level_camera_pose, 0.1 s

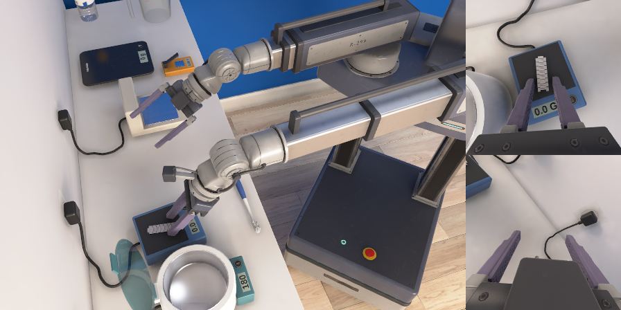R -207 750 673, -78 54 -31, -62 -57 54, 80. L -137 821 459, -53 84 -9, -16 0 99, 32. Camera 1681, 0 78 62, 100 1 0
R448688418422554469438443554080 L466705365447584491484500599032

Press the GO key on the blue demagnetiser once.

L467702367439579490485500599000
